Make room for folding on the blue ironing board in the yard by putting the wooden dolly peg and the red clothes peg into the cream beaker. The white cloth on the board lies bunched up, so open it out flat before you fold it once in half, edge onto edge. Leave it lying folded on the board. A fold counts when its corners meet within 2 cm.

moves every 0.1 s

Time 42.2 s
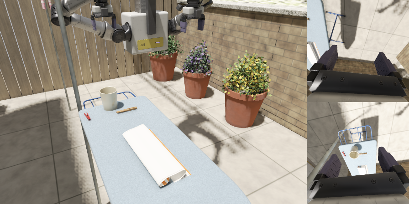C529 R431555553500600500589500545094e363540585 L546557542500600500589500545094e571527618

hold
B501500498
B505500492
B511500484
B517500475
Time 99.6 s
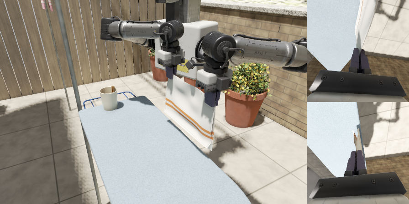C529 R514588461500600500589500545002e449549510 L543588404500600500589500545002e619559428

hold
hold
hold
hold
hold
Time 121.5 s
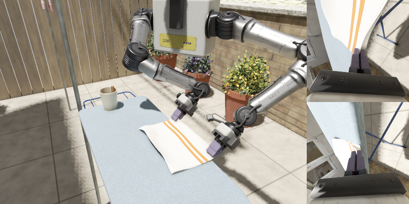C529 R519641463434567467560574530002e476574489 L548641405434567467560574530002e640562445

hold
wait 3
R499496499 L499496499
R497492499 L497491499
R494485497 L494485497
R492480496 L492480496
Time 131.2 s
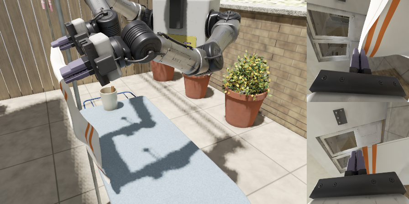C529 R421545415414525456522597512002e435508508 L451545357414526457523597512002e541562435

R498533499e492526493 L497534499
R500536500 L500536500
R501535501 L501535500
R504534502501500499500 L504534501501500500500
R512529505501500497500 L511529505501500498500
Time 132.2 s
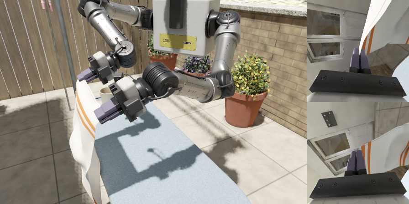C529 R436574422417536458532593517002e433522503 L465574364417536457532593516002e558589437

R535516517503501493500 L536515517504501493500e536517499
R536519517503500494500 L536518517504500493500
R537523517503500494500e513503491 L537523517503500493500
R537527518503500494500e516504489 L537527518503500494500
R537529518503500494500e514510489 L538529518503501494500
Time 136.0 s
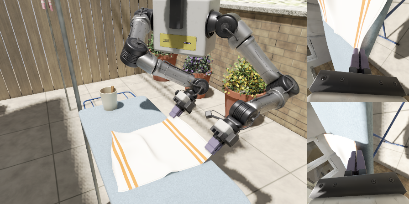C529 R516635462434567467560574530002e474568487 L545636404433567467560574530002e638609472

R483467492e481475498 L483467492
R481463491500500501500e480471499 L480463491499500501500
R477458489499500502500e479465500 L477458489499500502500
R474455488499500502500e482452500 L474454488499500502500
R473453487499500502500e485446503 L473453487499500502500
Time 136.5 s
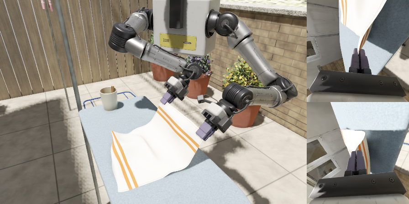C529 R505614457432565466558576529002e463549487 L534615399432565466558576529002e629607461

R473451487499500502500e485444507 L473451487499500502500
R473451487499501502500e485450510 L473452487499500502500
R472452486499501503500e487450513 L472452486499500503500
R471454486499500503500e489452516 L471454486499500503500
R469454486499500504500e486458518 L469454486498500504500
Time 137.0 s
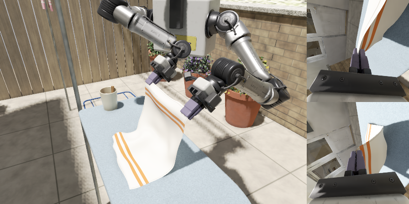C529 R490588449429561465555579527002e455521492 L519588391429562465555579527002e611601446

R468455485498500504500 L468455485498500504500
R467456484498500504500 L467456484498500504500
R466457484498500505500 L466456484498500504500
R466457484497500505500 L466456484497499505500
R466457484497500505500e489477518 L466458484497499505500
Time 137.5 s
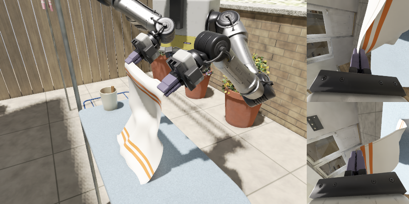C529 R472564440425554462548584524002e446507502 L501564382425554462549584524002e589590434

R465460483498500505500 L465460484498500506500
R463463482497500506500 L463463482497500506500
R460468481497500506500 L461468481497500506500
R459472481497500507500 L459472481497500507500
R459474480496500507500 L458474480496500508500
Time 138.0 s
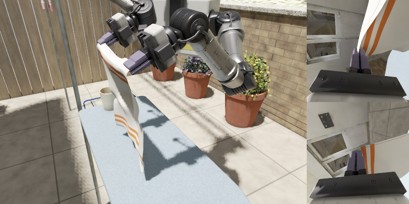C529 R451545430420544460539590520002e440500510 L481545372420544460539590520002e568576430

R459476480496500507500 L459477480496499507500
R461481481497499507500 L461481481496499507500
R464487483497499507500 L464487483496500507500
R468494485497500507500 L469494485497500506500
R472499486497500506500 L472499486497499506500
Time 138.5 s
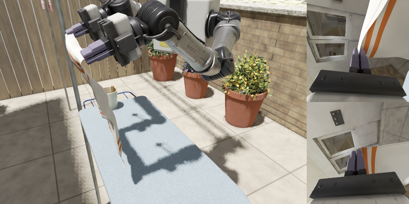C529 R431536420415531458528595514002e436501511 L460536362415532458528595514002e549564432

R474502487497500505500 L474502486497499506500
R476503489497500505500 L476504487498500505500
R482502492498499504500 L482503490498500504500
R489501494499499503500 L489502494
R495501497 L495502497
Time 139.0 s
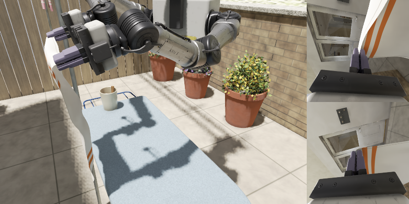C529 R420537414413523456520597511002e434506509 L449537356413523457521597510002e539555435

L499501499500500501500
hold
hold
hold
hold
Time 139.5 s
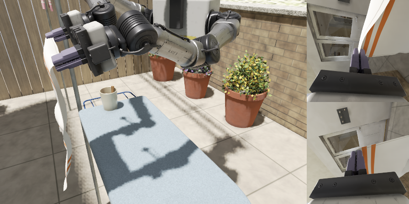C529 R420537414413522456520597511002e434506509 L449537356413523457520597510002e538555435

hold
hold
hold
hold
hold
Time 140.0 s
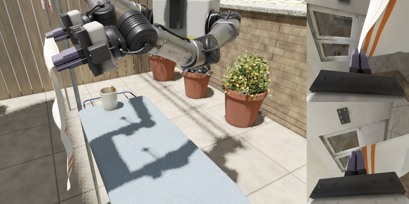C529 R420537414413522456520597511002e434506509 L449537356413523457520597510002e538555435

hold
hold
hold
hold
hold
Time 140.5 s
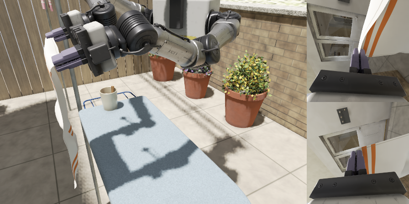C529 R420537414413522456520597511002e434506509 L449537356413523457520597510002e538555435

hold
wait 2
R500505500 L500505500
R500512500 L500512500
R500522501e500507496 L500522500
R500529501e500511494 L500529500
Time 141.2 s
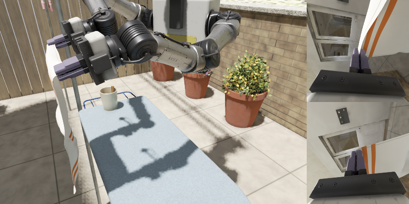C529 R420543414413522456520597510002e434508508 L449544356413523457520597510002e539559436

R500534500e498516493 L500534500
R500536500e494522493 L500535500
R500536500e491528493 L500536500
R500536500 L500536500
R500536500 L500536500
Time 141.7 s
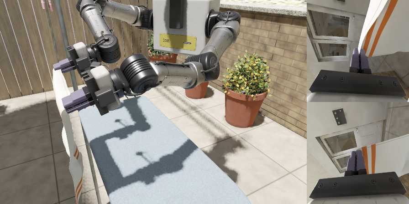C529 R420563414413522456520597510002e431520505 L449563356413523457520597510002e540570437

R501535500 L501536500
R504533502500500499500 L504534502500500499500
R509530505501500498500 L509530505501500498500e514523501
R518526509502500496500e503508496 L519525509502500496500
R527521512502500494500e504503496 L527521512503500495500
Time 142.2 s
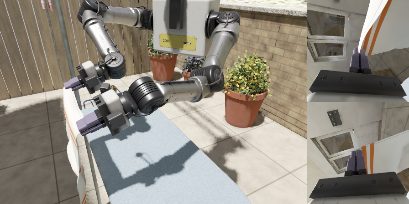C529 R425579417414527456524596512002e432529502 L455579359414527457524596512002e546582439

R532517515503500493500 L532518515503500494500
R534516516504500493500 L534516517503500493500
R534516517504501493500 L534516517504500492500
R535517516504501492500 L535516516504500492500
R535519516503500493500e507507494 L535518516504501493500
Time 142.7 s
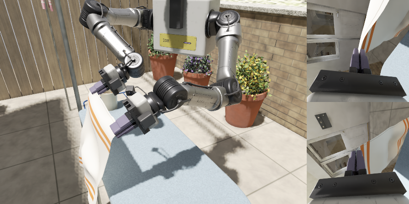C529 R444588426419541459537591519002e433531500 L473588368419541459537591519002e565596440

R537521517503500493500e510505493 L536521517503501493500
R538523518503500493500e513505491 L538524518503500494500
R538525518503500494500e514510490 L539526518503500494500
R538527519503500494500e515515489 L539527518503500494500
R539528519503500494500 L539527518503500494500
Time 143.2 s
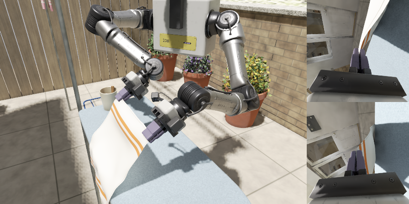C529 R464601437424552461547585523002e440536495 L494602379424552461547585523002e585607445

R539527518503500494500 L539526518503501494500
R539527518503500494500 L538527518503501494500
R538527518503500494500 L538527518503500494500
R537527518503500495500 L537527518503500495500
R536526517502500496500e523521491 L536527517502500496500
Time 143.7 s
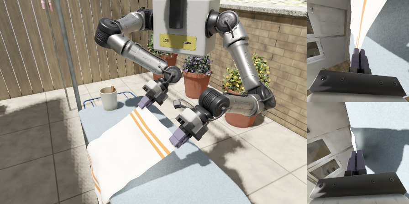C529 R485616447430562465555579528002e449549491 L514616389430562465555579528002e605612453

R535526516502500497500 L535526516502500497500
R534526516502500497500 L534526516502500497500
R533526516501500497500 L534526516501500497500
R533525516501500497500 L533525516501500498500e535497518
R532525516501500498500 L532525515501500498500
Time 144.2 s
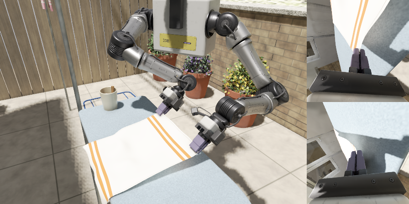C529 R503630456433566466559575530002e462561488 L532630398432565466558576530002e624613464

R529522514501500498500 L529522513501500498500
R525519511 L524519512
R520516509 L520516509
R517514508 L517515508
R515513508 L516513507500500499500
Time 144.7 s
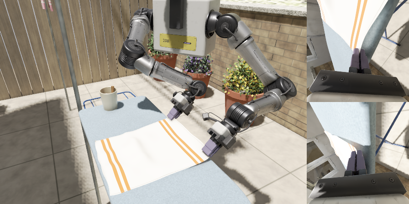C529 R515639462434567467560574530002e472571488 L544640404433567466559575530002e636611472

R514512507 L515512507
R511509505 L511509505
R507505503 L507506503
R503503502
L501502501
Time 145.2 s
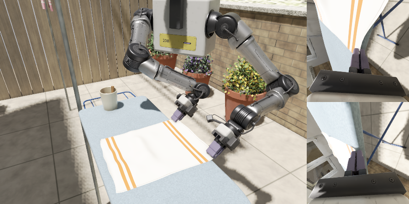C529 R519643464434567467560574530002e477575489 L548643406433566466559575530002e640609476

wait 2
R500500500 L501503501
R500501500 L501504500
R500502500 L500505500
R500503500 L500506500
hold
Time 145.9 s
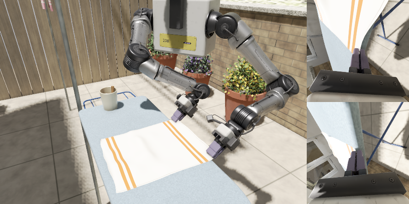C529 R519643464433566466559575530002e477576489 L548643406433566466559575530002e640609476

hold
hold
R500502501501500499528 L501505501500500498528
hold
hold
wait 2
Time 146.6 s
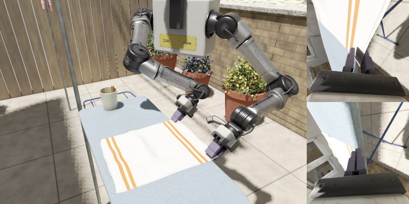C529 R519643464433567466560575529002e477576489 L548644406434567467560574530023e640610476

hold
hold
hold
hold
hold
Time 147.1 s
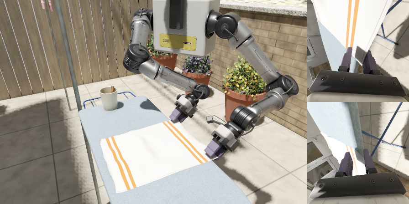C529 R519644464434567467560574530030e477576489 L548644406434567467560574530030e640610476

hold
hold
R500500500500500500470 L500501500500500500470
hold
hold
L500500500
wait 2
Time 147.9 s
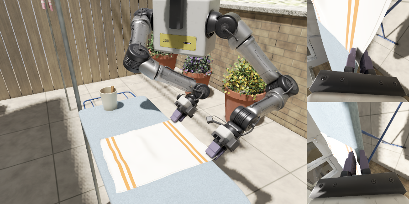C529 R519644464434567467560574530008e477576489 L548644406434567467560574530010e640610476

hold
hold
hold
L502504501501500499500
hold
hold
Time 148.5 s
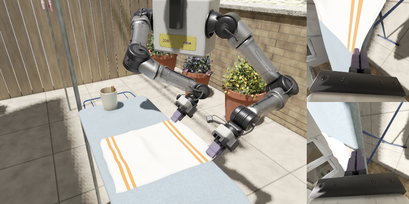C529 R518644464433567467560574530002e477576489 L547643405433566467559575530002e640610476

R501497501 L502499502
R502491501501500499500 L503493502501500498500
R503481501501500497500 L503482501501500497500
R504473501502500495500 L503473501502500495500
R506467502504500493500 L506467502504500492500
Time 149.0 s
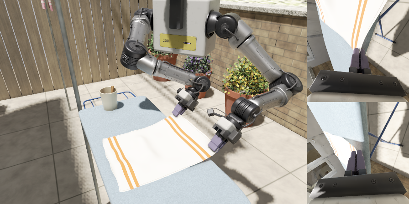C529 R520634464438571468564570532002e474572488 L549635407437571468564570532002e641606473

R508465504505500490500 L509465504505500489500
R510464505506500487500e484474497 L510463505506500487500
R510463505507500486500e485470497 L510462505507500486500
R509463503507500486500e488465497 L509463503507500486500
R507465503507500487500e487470499 L507465503507500487500
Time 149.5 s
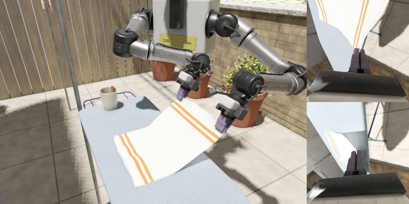C529 R525614467457587478578549539002e466558486 L554615409457587478578549539002e643593462

R504467503506500489500e486475501 L504467503506500489500
R502470502505500490500e488473501 L502470502505500490500
R502477500503500493500e490479501 L501478501504500492500
R501485500502500495500e494491501 L501485500503500495500
R501494501 L501493500
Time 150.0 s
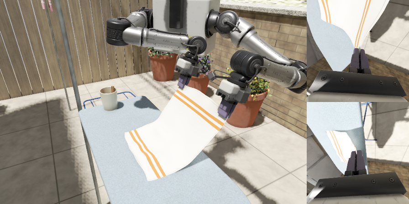C529 R526602468469594484584534542002e461547487 L556602410469594485584534542002e638586453

hold
hold
hold
hold
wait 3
R494500498501500498500 L494500499501500498500
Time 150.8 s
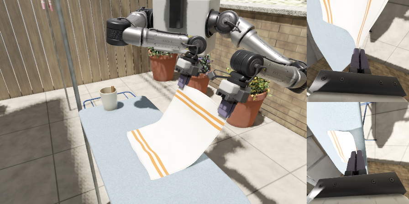C529 R526602468469594484584534542002e460547487 L555602410469594485584534542002e638586452

R487500495502500497500 L487500496501500496500
R476500492503501495500 L476500492502500495500
R469500490504501492500 L469501490504500493500
R465502488504500491500 L464502489504500491500e454500474
R464504487504500491500 L462504488504500491500e458488473
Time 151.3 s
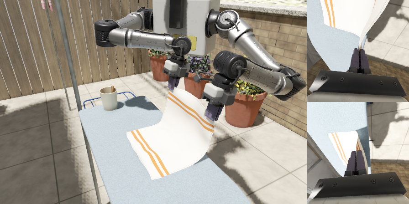C529 R513602463480597490587522544002e445549492 L542603405480597490587522544002e620589442

R466508486504500492500 L464507486504500492500e460487477
R468512485503500493500 L465511485503500493500e460489482
R469516486503500493500 L466516486503500493500e461491486
R470517486503500494500 L467517485503500493500e460495490
R472519487503500494500 L469519485503500494500
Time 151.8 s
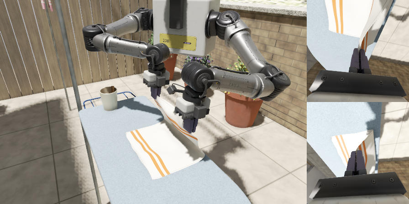C529 R496609455493600497589507545002e431556501 L524609397494600497589507545002e598584432

R474521488502500493500 L472521486503500494500
R476523489503500493500 L474523488503500494500
R478524490503500494500 L475524489502500494500
R481524490502500494500 L478525490502500494500
R483523492502500495500e496511506 L481524491502500495500
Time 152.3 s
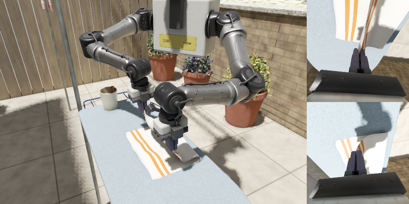C529 R484621449505600503589494545002e425565506 L510621390506600503589494545002e576584431

R485523493502500496500 L485523493502500496500
R488522494501500497500 L488523494501501497500
R490522495501500497500 L489522495501500497500
R491521496501500498500 L490521496501500498500
R491519496501500498500 L491518496500500499500
